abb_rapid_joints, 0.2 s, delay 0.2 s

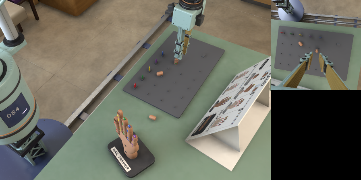R joints -46 47 93 -1 44 -133, 602 583 91, -5 -6 -100, 1 100 -6, 30. Torso joints 121. Base. Camera 972 -275 968, -37 51 -78, 84 55 -5
MoveAbsJ [-45.8,47.0,93.0,-0.8,44.5,-132.7], vmax, fine, tool0;
g_MoveTo 29.9;
Set_torso [120.8];
Set_base [0.0,0.0,0.0];

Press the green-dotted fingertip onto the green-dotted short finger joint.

MoveAbsJ [-40.0,49.8,88.7,15.4,53.2,-160.6], vmax, fine, tool0;
